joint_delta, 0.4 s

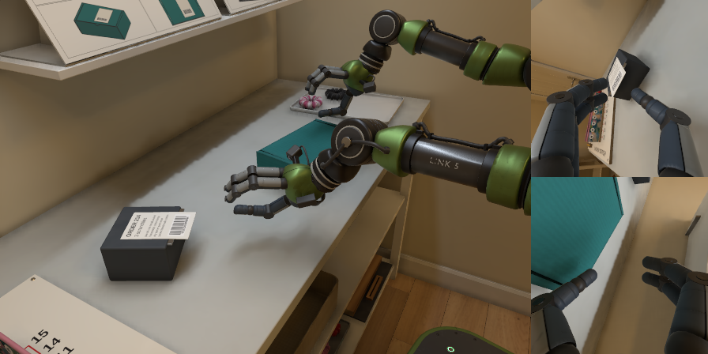R joints -6 1 103 16 -84 -53, 565 -39 923, 49 76 -43, 14 42 90, 59, tips 0 -39 137, 12 38 139, -12 38 138. L joints 0 -26 112 -20 -50 62, 450 343 883, 71 67 -23, 7 -38 -92, 33, tips 0 25 146, 12 -24 146, -12 -24 146. Torso joints 671. Base. Camera -5 747 1289, 59 -62 -51, -74 -67 -4

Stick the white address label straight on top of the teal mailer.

R496506507535414708501t500500501i500500500m500500500 L549523407361579458501t500500500i500500500m500500500 B500500500
